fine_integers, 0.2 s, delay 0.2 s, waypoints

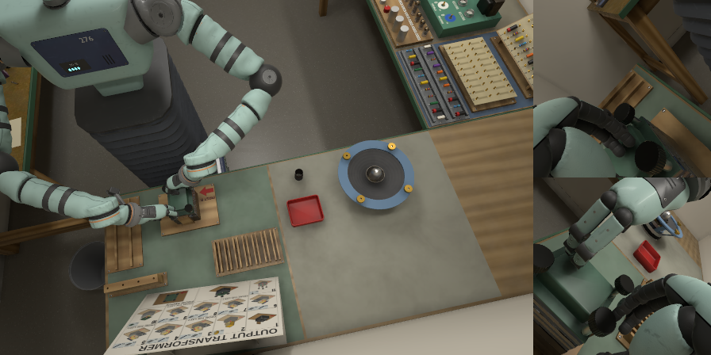R 448 80 138, 0 0 -100, 0 100 0, 30, tips 13 19 105, 20 63 106, 5 60 105. L 369 143 137, 0 0 -100, 0 100 0, 31, tips 14 -16 105, 20 -59 105, 5 -60 105. Base. Camera 780 391 1097, -38 1 -93, 20 98 -7
44830,7984,13778,14,-31376,-23,2971,1268,1915,10465,2043,6333,10561,536,5958,10503,36879,14315,13668,52,-31402,69,3064,1356,-1635,10451,1997,-5929,10513,518,-5987,10531,0,0,0

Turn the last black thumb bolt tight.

42839,9988,13762,-34,-31478,48,2699,1336,1954,10430,1988,5886,10510,532,5919,10514,34790,16345,13596,64,-31403,-68,2700,1213,-1931,10456,1985,-5888,10521,505,-5930,10501,46,-44,-6
